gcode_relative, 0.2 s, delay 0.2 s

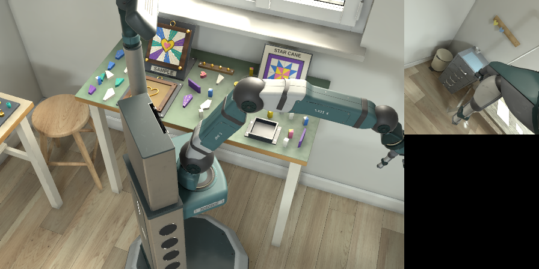R 583 -340 1022, 0 0 -100, 83 -56 0, 72, tips 15 -12 123, 16 106 124, 6 43 74. Base. Camera -286 -856 2108, 26 61 -75, 92 -40 0

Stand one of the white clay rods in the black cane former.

G91 G1 X0.0 Y0.0 Z0.0 A0.0 B0.0 C0.0 S71.4
M100 (base) 0.0 0.0 5.0
